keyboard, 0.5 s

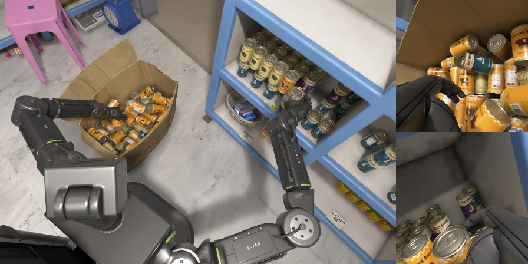R 407 702 513, 4 42 91, 100 0 -5, 47, tips 12 9 105, 19 68 105, 5 68 105, -9 35 47, -18 35 42. L -364 1159 649, -26 94 24, -95 -20 -25, 66, tips 12 0 105, 20 -79 105, 5 -79 105, -8 -34 55, -18 -33 50. Base. Camera 1364, 6 89 45, 100 -7 0

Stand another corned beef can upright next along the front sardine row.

R> d33 f12 w39 k1 j1 x15 L> a9 f46 w2 k1 x10 thumb 0 -4 0 index 0 5 0 middle 0 5 0
